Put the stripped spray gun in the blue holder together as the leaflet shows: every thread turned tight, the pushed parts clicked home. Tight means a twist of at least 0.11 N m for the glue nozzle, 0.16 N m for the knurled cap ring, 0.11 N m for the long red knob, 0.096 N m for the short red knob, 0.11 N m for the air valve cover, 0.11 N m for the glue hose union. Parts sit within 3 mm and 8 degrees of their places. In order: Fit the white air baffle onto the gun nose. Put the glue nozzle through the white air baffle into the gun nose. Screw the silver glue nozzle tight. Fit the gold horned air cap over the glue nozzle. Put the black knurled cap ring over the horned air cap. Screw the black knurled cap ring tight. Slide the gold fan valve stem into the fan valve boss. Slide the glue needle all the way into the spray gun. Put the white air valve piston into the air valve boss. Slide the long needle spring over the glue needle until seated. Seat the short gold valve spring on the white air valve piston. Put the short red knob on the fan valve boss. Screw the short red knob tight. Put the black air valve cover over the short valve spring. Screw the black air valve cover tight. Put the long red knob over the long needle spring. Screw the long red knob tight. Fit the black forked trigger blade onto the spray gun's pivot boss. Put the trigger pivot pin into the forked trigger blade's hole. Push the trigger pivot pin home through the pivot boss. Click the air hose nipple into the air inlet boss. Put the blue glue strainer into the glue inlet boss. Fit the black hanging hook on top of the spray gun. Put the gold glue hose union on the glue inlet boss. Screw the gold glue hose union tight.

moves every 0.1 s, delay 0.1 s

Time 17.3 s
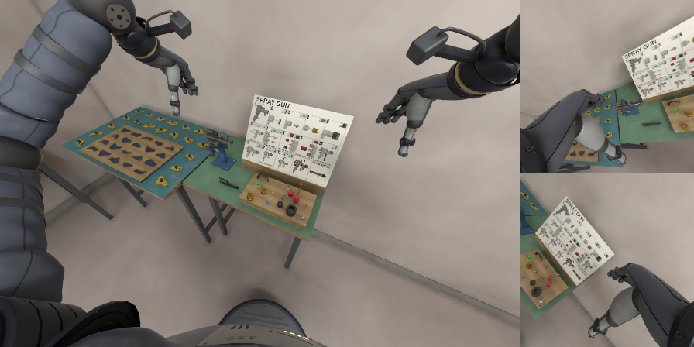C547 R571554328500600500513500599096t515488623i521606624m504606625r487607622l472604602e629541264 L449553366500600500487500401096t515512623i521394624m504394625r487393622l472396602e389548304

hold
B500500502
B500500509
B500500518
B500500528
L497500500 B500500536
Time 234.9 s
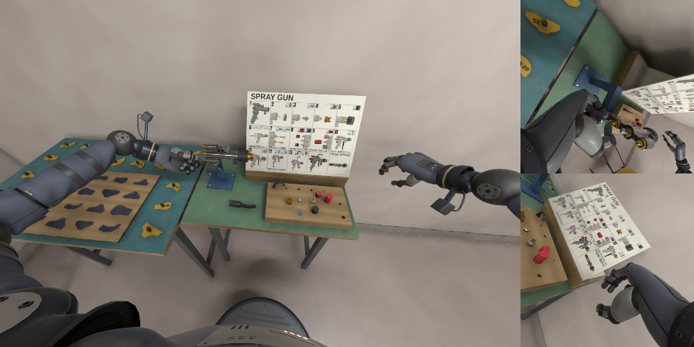C547 R604605341504591541449467579030t515524625i524569626m506569625r490540566l478539559e638557228 L450601356598507480496413450005t517467606i518439608m507457574r490461565l479460559e373574278

Li501506500
Li501506499
Li500505499
Lt500499500i500504500
Lt500498500i500502500
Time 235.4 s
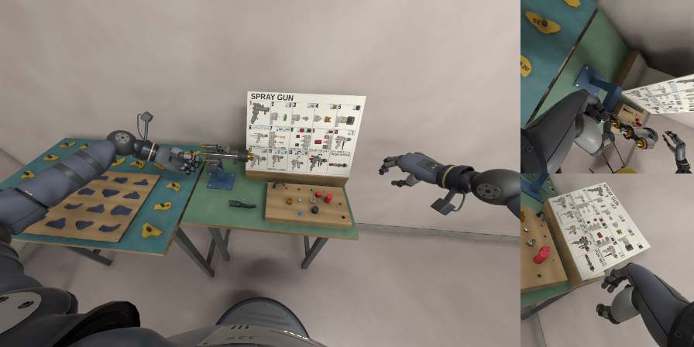C547 R604605341504591541449467579030t515524625i524569626m506569625r490540566l478539559e638557228 L450601356598507480496413450000t517462606i519447608m507457574r490460566l479461559e373574278

L501500499t500496500
L503500499t500495500
L504500500t500499499i500502499
L504499500t501498498i501504498m500500498r500499498l500500499
L504500499m500500497r500500497l500500497
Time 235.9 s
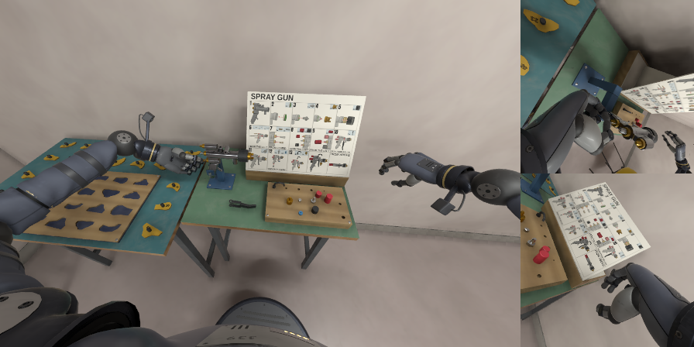C547 R604605341504591541449467579030t515524625i524569626m506569625r490540566l478539559e638557228 L452601356598507480496413450000t517460607i519448608m507457574r490460566l479461559e373575278

L504500499m500500497r500500497
L504500499m500500497r500500497l501500497
L504500500m500500497r500499498l500499498
Li500502499
hold
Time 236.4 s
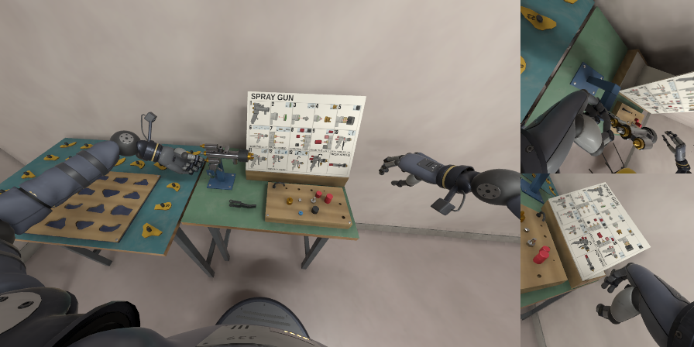C547 R605605341505591541449467579030t515524625i524569626m506569625r490540566l478539559e638557227 L454601356598507480496413450000t518461606i520450607m507457569r490459561l478460555e373575278

L501499499t500496498i500503498m500499499r500499499l500500499
L500499499m500499498r500499498l500499498
Lm500500497r500499497
L500500500m500500497
Ll501500499
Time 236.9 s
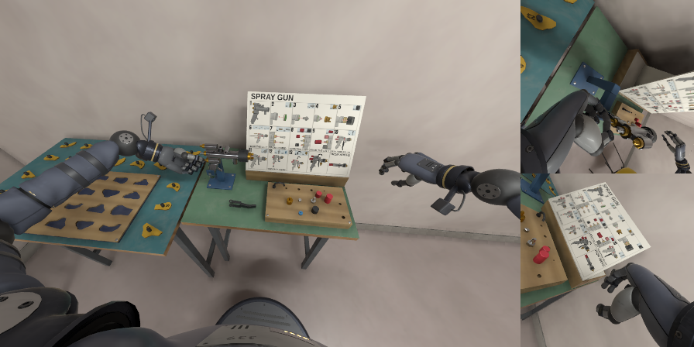C547 R604605341504591541449467579030t515524625i524569626m506569625r490540566l478539559e638557228 L453601356598507480496413450000t517460606i519450607m507456566r490458559l478459553e373575278

Lr499500499
Ll500500499
Lt501499499i500500499m500500502r500500501l500500501
Lt500503500i499494500m499499504r500502503
Lt500506501i499491501m500500504r500501506l501502506
Lt500506501i499492501m500502505l500501503
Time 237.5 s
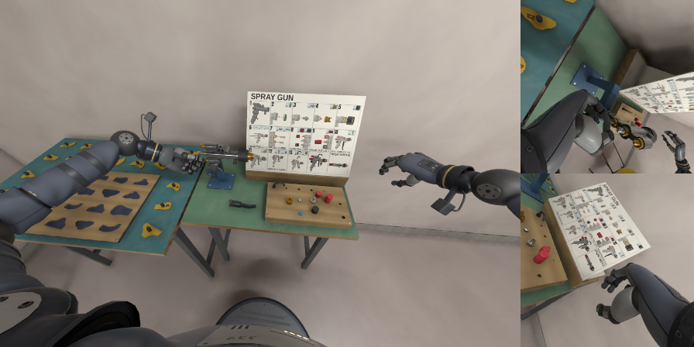C547 R604605341504591541449467579030t515524625i524569626m506569625r490540566l478539559e638557228 L453601356598507480496413450000t517461606i519448607m507456567r490459559l478459553e373575278

Li499494501m500502505r500500504
Ll500500502
Li500499500r500500502
L498500500m500499501
L492500501m500499501r500500501l501500501
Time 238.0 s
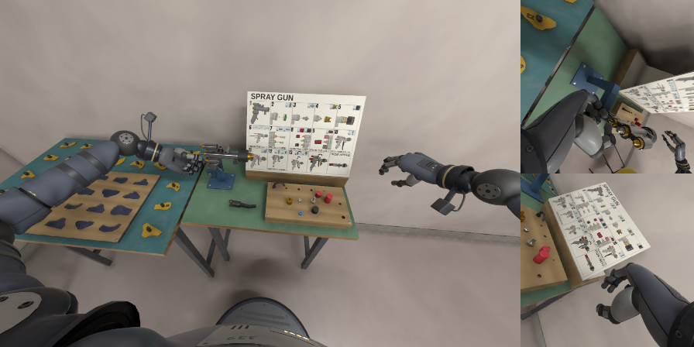C547 R604605341504591541449467579030t515524625i524569626m506569625r490540566l478539559e638557228 L453601356598507480496413450004t517467607i518439608m506457573r490460565l478461558e373575278

L485500501
L482500501
L483500502
L490499501
hold
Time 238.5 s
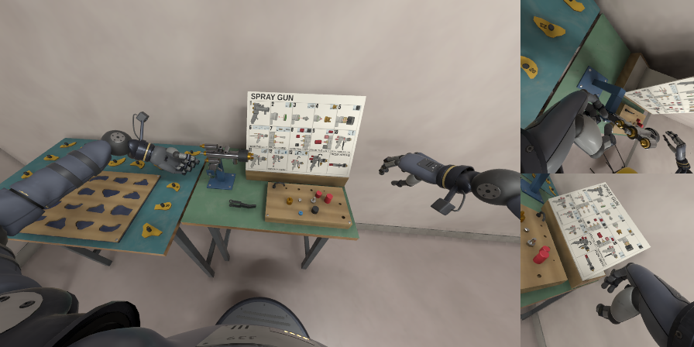C547 R605605341504591541449467579030t515524625i524569626m506569625r490540566l478539559e638557228 L446601357598507480496413450004t517467607i518439608m506457574r490460566l479461559e372574277

L500500500
hold
hold
Lt500503504i499496506m500500504
Lt500515514i498482515m499496521
Lt501528518i502466517m498475543
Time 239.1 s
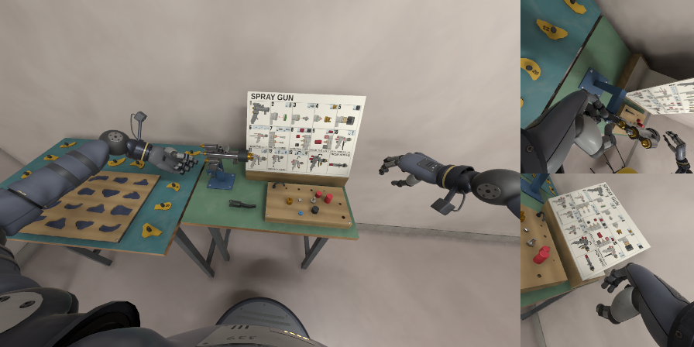C547 R605605341504591541449467579030t515524625i524569626m506569625r490540566l478539559e638557228 L445601357598507480496413450007t517469609i517436612m506457577r490460566l479461559e372574277

Lt499538512i505463509m499445545
Lt498529503m500448528
Li505489498m502462507
Lt498507498m502484499
hold
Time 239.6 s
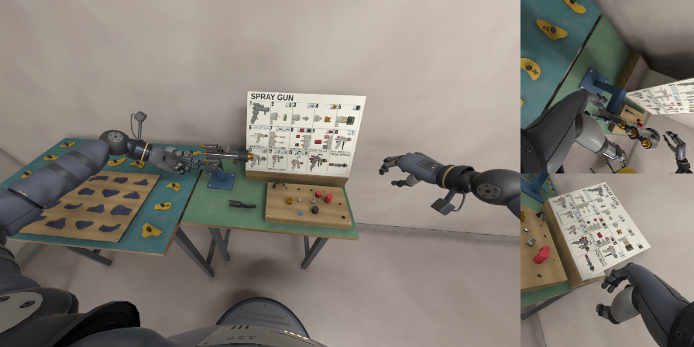C547 R604605341504591541449467579030t515524625i524569626m506569625r490540566l478539559e638557228 L445601357598507480496413450096t516510624i523394624m506398626r490460566l479461559e372574277

hold
L491492504504506506500t500490501i500505501m500506500e502493508
L486483509508512512500t500483501i500512501m500513500
L498473514511515516500t500484501i500511500m500513500
L516467515512515517500t500487500i500507499m500513500
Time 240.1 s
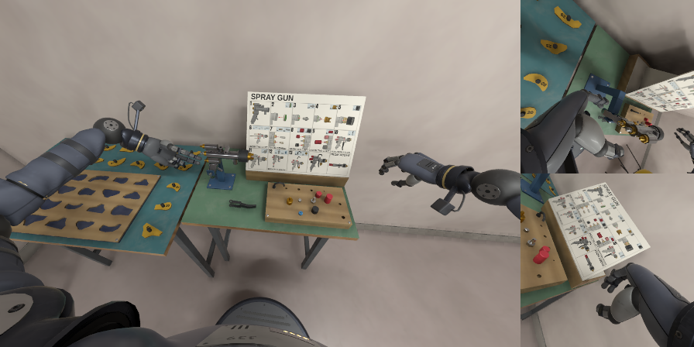C547 R605605341505591541449467579030t515524625i524569626m506569625r490540566l478539559e638557228 L442597359593520470499417444080t515499624i524404627m507404625r490460566l479461559e373572280

L533466513512514517500t500486500i500508499m500512500
L545470510511513515500t500486500i500512500m500512500
L551476506510511513500t500487500i500512500m500512500
L554484503510510513500t500491500i500512500m500512500
L555490500510509512500t500499500i500512500m500510500
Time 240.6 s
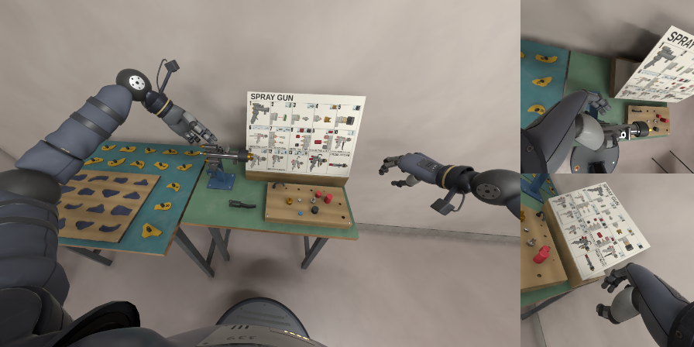C547 R604605341505591541449467580030t515524625i524569626m506569625r490540566l478539559e638557228 L462582364573552457505432427043t515480624i524420625m507423625r490460566l479461559e386567299

L555495498509508510500t500499500i500505500m500505500e530491526
L555500496509507509500t500498500i500505500m500502500e531490524
L555503494509507509500i500501500m500501500r500500499
L554507492509507509500i500503500r500501500
L553511491509507509500t500497500m500502500r500500499
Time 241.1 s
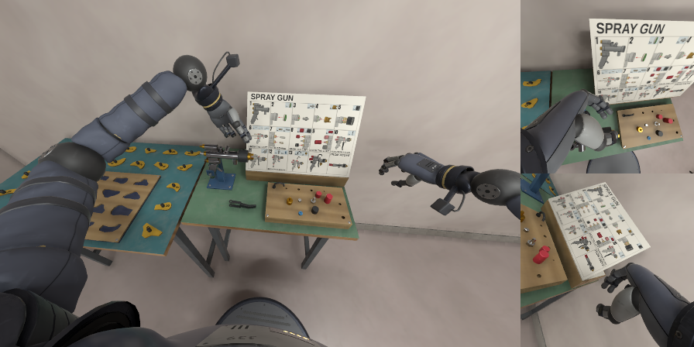C547 R605605341505591541449467580030t515524625i524569626m506569625r490540566l478539559e638557228 L492582362555572458505447415031t515476624i524429625m507430625r490460566l479461559e404563314

L552513491509507508500t499500500i500501500m500500501r500500501
L551516490509507508500t500501500m500499500
L550518489509507508500t500501500m500499500
L549520488509507508500
L548523488510507508500e541498507
